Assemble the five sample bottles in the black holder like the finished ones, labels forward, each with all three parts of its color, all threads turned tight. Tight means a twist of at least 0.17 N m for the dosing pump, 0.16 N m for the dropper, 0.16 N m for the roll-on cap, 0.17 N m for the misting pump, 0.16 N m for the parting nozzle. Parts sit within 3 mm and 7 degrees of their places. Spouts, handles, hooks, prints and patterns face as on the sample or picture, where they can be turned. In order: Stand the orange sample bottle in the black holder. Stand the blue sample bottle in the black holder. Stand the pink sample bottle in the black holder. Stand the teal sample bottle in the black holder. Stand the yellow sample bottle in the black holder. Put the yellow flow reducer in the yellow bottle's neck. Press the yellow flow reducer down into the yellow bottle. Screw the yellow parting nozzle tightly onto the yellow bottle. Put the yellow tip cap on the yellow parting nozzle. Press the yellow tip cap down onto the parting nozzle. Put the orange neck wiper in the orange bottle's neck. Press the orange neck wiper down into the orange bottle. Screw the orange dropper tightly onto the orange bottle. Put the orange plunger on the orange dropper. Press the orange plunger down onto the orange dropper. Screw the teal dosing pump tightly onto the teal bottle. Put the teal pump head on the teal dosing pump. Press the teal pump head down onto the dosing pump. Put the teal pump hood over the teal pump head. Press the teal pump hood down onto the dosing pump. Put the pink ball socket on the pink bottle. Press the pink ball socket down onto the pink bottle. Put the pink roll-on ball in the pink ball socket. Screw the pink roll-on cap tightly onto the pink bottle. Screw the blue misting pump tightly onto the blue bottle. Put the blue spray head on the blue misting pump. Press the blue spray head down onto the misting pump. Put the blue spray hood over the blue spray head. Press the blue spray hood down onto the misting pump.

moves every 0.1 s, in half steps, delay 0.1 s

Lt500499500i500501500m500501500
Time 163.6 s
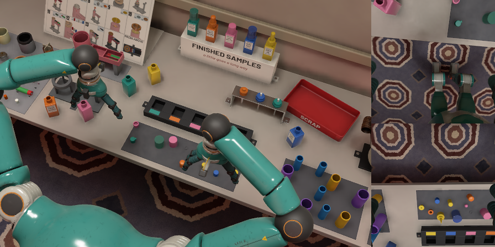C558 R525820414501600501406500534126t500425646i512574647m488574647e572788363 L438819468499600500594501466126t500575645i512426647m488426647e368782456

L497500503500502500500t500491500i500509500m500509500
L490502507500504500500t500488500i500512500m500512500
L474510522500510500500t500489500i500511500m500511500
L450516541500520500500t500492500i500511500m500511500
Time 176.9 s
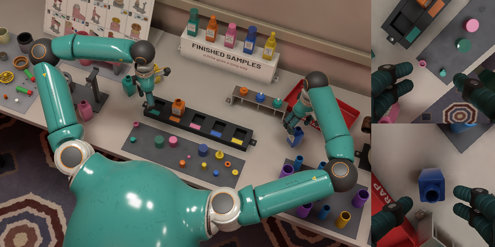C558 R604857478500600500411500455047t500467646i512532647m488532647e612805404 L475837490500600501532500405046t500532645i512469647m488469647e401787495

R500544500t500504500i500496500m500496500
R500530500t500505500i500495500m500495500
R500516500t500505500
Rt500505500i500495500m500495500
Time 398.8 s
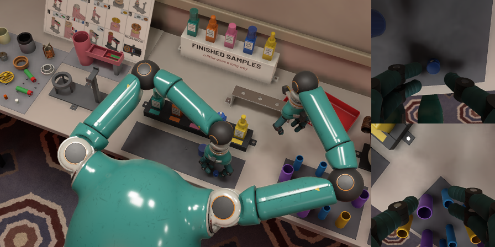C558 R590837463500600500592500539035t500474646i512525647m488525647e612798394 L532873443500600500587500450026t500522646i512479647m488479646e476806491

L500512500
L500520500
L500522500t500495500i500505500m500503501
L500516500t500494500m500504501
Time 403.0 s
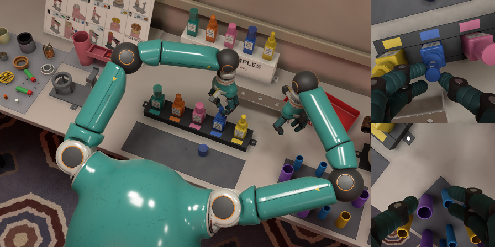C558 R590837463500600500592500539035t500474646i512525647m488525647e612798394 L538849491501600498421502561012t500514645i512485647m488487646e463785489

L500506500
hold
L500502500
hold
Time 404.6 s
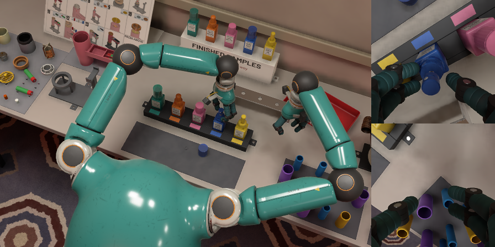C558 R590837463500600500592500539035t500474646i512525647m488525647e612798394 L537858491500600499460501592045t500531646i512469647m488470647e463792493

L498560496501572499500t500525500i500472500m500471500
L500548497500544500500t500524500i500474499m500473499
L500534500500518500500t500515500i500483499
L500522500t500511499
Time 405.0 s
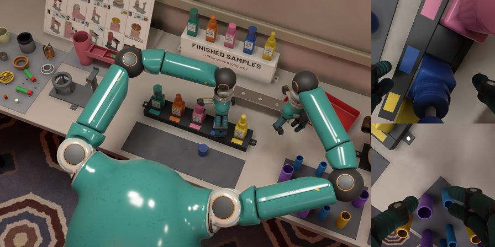C558 R590837463500600500592500539035t500474646i512525647m488525647e612798394 L537871490500600500504500600114t500565646i512434647m488434647e464799496

L500518500t500507499
L500516500t500504499
L499518501t500501500
L497520500
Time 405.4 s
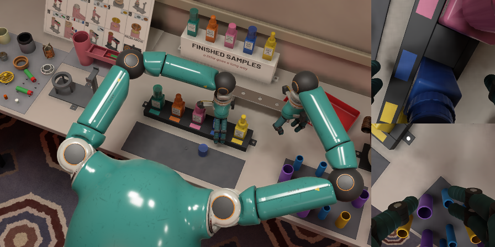C558 R590837463500600500592500539035t500474646i512525647m488525647e612798394 L537873490500600500504500600123t500571645i512431647m488431646e464800496

L497524500
L499528501
L497528500
L497532500e506508500
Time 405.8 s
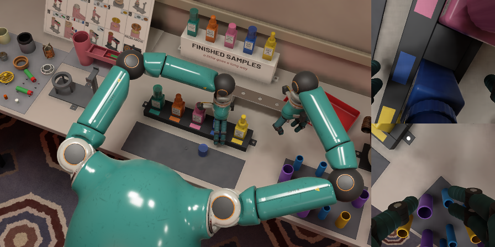C558 R590837463500600500592500539035t500474646i512525647m488525647e612798394 L537875490501600500504500600122t500570646i512431647m488431646e464801497

hold
L497532500
hold
hold
L494524500
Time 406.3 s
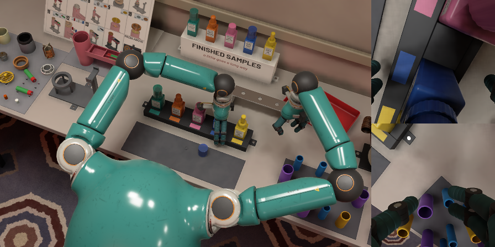C558 R590837463500600500592500539035t500474646i512525647m488525647e612798394 L537875490501600500504500600122t500570646i512431647m488431646e464800496

L494508500
L496476499
L497438497t500495500i500504500m500505500
L496406493500502500500t500488500i500512500m500512500
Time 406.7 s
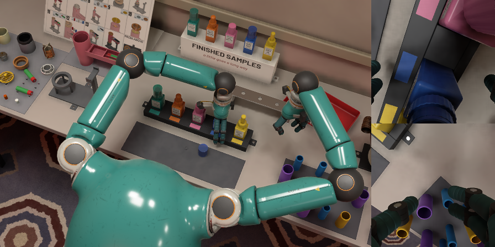C558 R590837463500600500592500539035t500474646i512525647m488525647e612798394 L536866490500600500504500600117t500568646i512433647m488434647e463797496

L491398486500504500500t500488500i500512500m500512500
R500500500 L485400475500506500500t500491500i500511500m500512500
L479404467500508500500t500495500i500512500m500512500
L476424458500510500500t500496500i500512500m500512500
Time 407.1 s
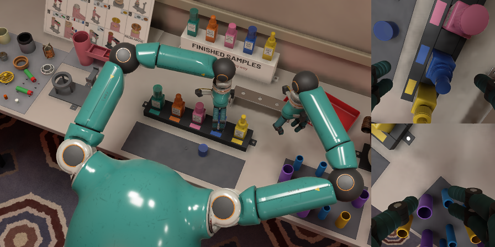C558 R590837463500600500592500539035t500474646i512525647m488525647e612798394 L533847485500600500508500600093t500557646i512446647m488447647e459787492

L473454455500512500500t500495500i500512500m500512500
L472498454499512501500t500493500i500512500m500512500
L472538454499512501500t500492500i500512500m500512500
L473570455499512501500t500491500i500512500m500512500e492512512
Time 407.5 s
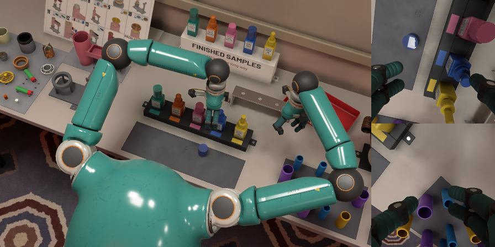C558 R590837463500600500592500539035t500474646i512525647m488525647e612798394 L527845475500600500517500599071t500550646i512461647m488461647e455784492

L475586460500510500500t500491500i500512500m500511500e496518513
L479588467500508500500t500491500i500505500m500505500e505524513
L485580475500506500500t500490500i500505500m500505500
L493556485500504500500t500488500
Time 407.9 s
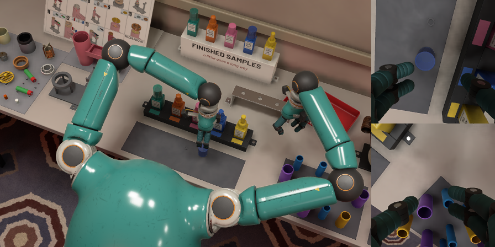C558 R590837463500600500592500539035t500474646i512525647m488525647e612798394 L523865467500600500524500597049t500537646i512471647m488471647e456788495

L496532493t500499500m500502500
L497514497t500497499i500504499m500504499
Lt500498499i500501500m500501500
Lt500494499i500502500m500502500
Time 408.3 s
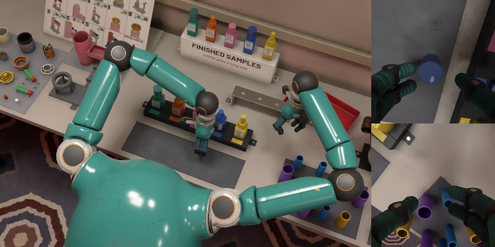C558 R590837463500600500592500539035t500474646i512525647m488525647e612798394 L522868466500600500524500597042t500533645i512474646m488474646e456790495

Li500501500m500501500
Lt500500501i500499500m500499500
L500506500t500498500
L501516499
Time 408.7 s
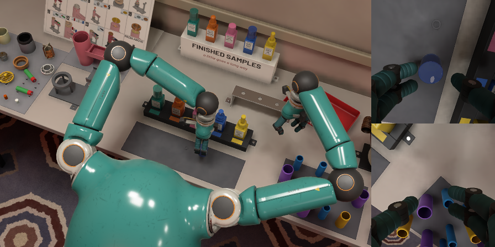C558 R590837463500600500592500539035t500474646i512525647m488525647e612798394 L522869466500600500524500597039t500530645i512473647m488473646e456790496

L501526499t500498500
L500530500t500496500i500504500m500504500
L499522501t500496500i500505500
L500512500t500495500i500505500m500505500
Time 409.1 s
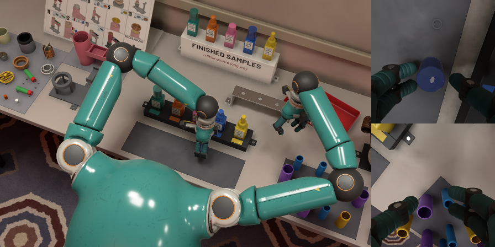C558 R590837463500600500592500539035t500474646i512525647m488525647e612798394 L522873466500600500524500597034t500526645i512475647m488475646e458793496

Lt500495500i500505500m500504500
L500502500t500495500i500505500m500504500
Lt500501500i500505500m500505500
Lt500498499i500502499m500501499
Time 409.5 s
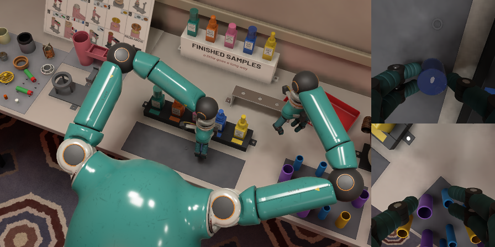C558 R590837463500600500592500539035t500474646i512525647m488525647e612798394 L522874466500600500524500597027t500523646i512479647m488479647e458793496

L500498500t500494498i500503499m500503499
L501490501t500491498
L503476506500502500500i500504499m500503499
L510450515500504500500i500505498m500504499
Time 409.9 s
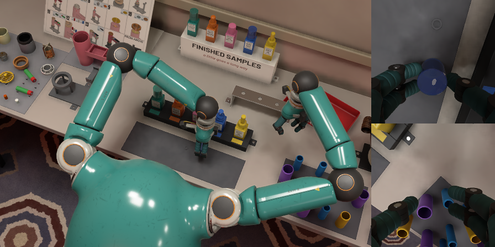C558 R590837463500600500592500539035t500474646i512525647m488525647e612798394 L523870467500600500525500597026t500522645i512479647m488478646e457792496

L515422525500506500500i500506498m500505498
L524404536500508500500
L528402546499510501500
L532402550500510500500
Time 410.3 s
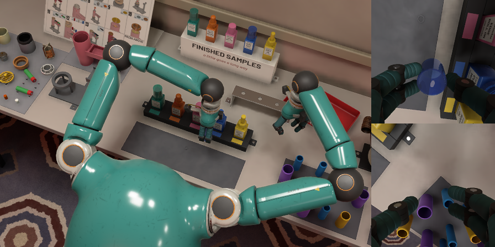C558 R590837463500600500592500539035t500474646i512525647m488525647e612798394 L527853474500600500530500595026t500522645i512479646m488479646e456787494

L533406553501510501500
L533424553501512501500
L531450549500510500500
L525488540500508500500
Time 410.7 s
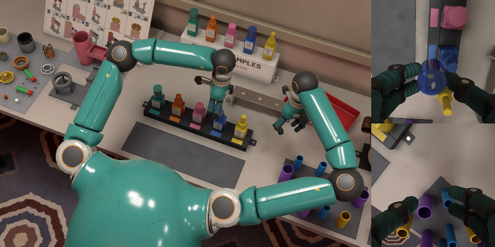C558 R590837463500600500592500539035t500474646i512525647m488525647e612798394 L535836487499600500538501592026t500522645i512479646m488479646e461785490

L518518531503506500500
L510530518503504500500
L506526508
L503516503
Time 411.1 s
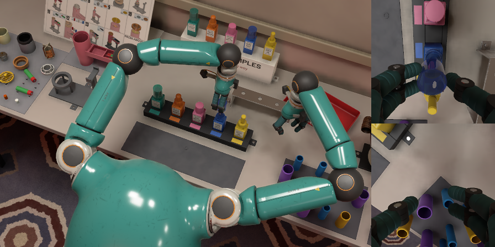C558 R590837463500600500592500539035t500474646i512525647m488525647e612798394 L537841490499600501541500591026t500522645i512479646m488479646e463788491

hold
L500502500
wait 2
L500502500
L500506500
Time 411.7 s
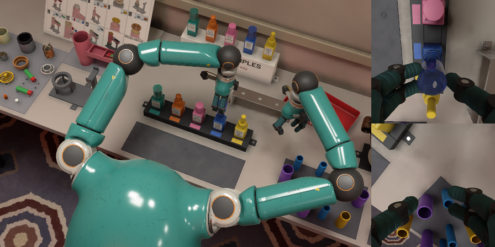C558 R590837463500600500592500539035t500474646i512525647m488525647e612798394 L537842490499600501541500591026t500522645i512479646m488479646e463789491

L500510500501500501500e500496497
L500512500
L500514497
L499520499
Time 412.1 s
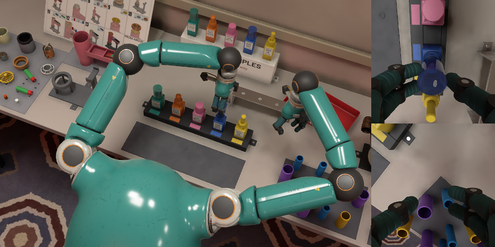C558 R590837463500600500592500539035t500474646i512525647m488525647e612798394 L537844490499600501541499591026t500522645i512479646m488479646e464789491

L499522501
L500524500
L500524500501500499500
L500522500
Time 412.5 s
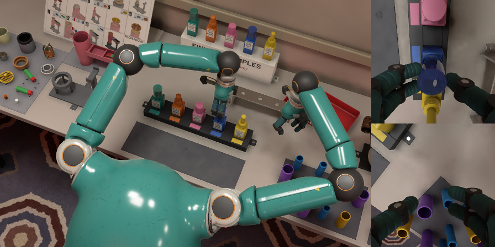C558 R590837463500600500592500539035t500474646i512525647m488525647e612798394 L537849490499600502541499591026t500522645i512479646m488479646e463791492

L500516500
L500510500
hold
Lm500504500
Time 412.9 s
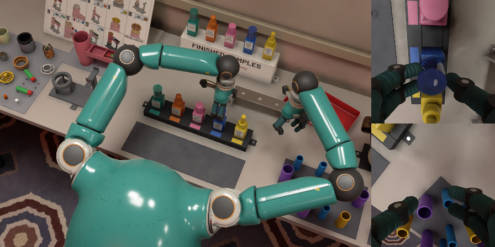C558 R590837463500600500592500539035t500474646i512525647m488525647e612798394 L537852490499600502541499591026t500522645i512479646m488479646e463792493

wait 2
L500500500t500497499i500503499m500502499
Lt500501500i500501500m500500499
Lt500502500i500498500m500498499
Lt500503500i500497500m500497500
L500510500t500503500i500496500m500496500
L500522500497500500500t500508500i500492500m500492500
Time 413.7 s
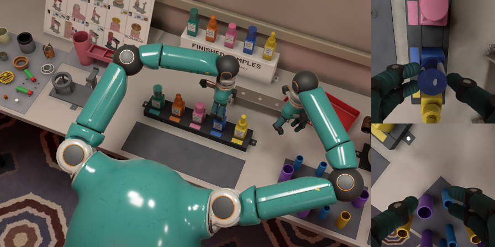C558 R590837463500600500592500539035t500474646i512525647m488525647e612798394 L537853490499600502541499591033t500526646i512476646m488475646e463792493

L500542500496500499500t500515500i500484500m500484501
L500560500t500522500i500478500m500477501
L499568501t500526500i500474500m500473501
L500566500t500523500i500477500m500477500
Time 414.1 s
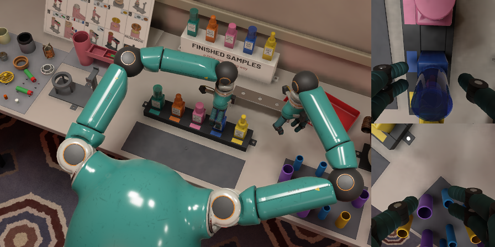C558 R590837463500600500592500539035t500474646i512525647m488525647e612798394 L537866490500600500541500591083t500551646i512451647m488450648e463798496

L500554500
L500542500
L500530500
L500524500
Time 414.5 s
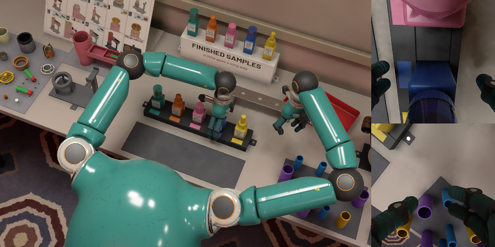C558 R590837463500600500592500539035t500474646i512525647m488525647e612798394 L537873490500600500541500591103t500561646i512441647m488440647e464802497

L499526501i500499500
L499534501
L497536500
L497538500
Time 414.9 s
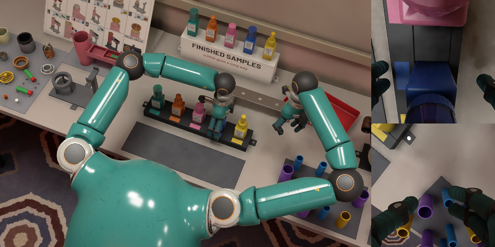C558 R590837463500600500592500539035t500474646i512525647m488525647e612798394 L537874490501600501541499591104t500561646i512440647m488440647e464803497

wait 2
L496528499
L496514499
L497484500
L496448499
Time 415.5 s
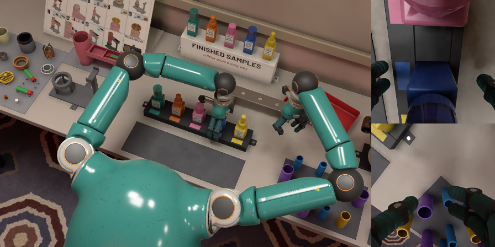C558 R590838463500600500592500539035t500474646i512525647m488525647e612798394 L537871490499600500541500591104t500561646i512440647m488440647e464802497

L484416493e476448491
L470404482
L444402469
L422404457
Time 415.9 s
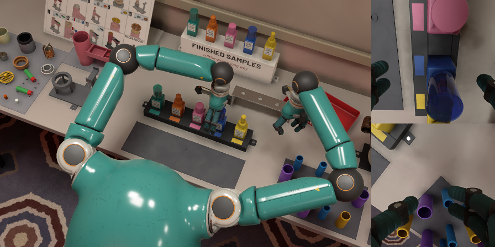C558 R590837463500600500592500539035t500474646i512525647m488525647e612798394 L530853486500600500541500591104t500561646i512440647m488440647e456791496

L405406449
L399410443e414462501
L410420450e425474501
L428436462
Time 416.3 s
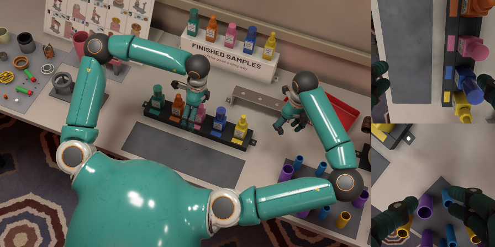C558 R590837463500600500592500539035t500474646i512525647m488525647e612798394 L510834475501600501541499591104t500561646i512440647m488440647e438781496

L457458476
L478480488
L491492495
hold
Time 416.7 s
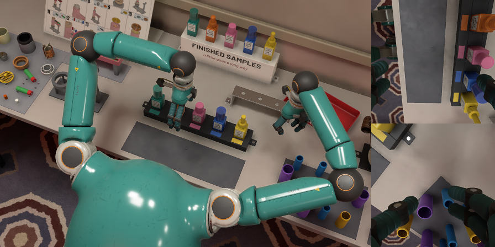C558 R590837463500600500592500539035t500474646i512525647m488525647e612798394 L504828472500600500541500591104t500561646i512440647m488440647e433778495

hold
hold
hold
hold
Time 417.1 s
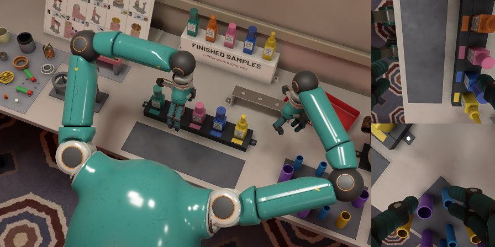C558 R590837463500600500592500539035t500474646i512525647m488525647e612798394 L504828472500600500541500591104t500561646i512440647m488440647e433778495

hold
hold
hold
hold
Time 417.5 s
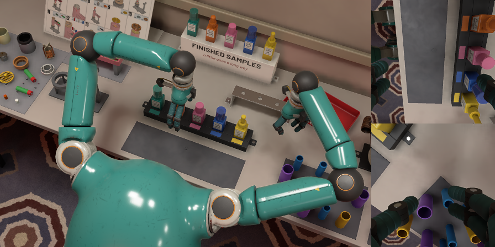C558 R590837463500600500592500539035t500474646i512525647m488525647e612798394 L504828472500600500541500591104t500561646i512440647m488440647e433778495

done
